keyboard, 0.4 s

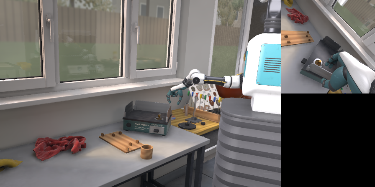R 239 408 1594, -8 100 2, -94 -8 33, 40, tips 15 19 124, 24 74 126, 6 74 125, -9 40 66, -21 39 59. Base. Camera 1394, 1 22 98, 100 -4 0

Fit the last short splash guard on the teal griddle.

> d9 r9 s21 x1
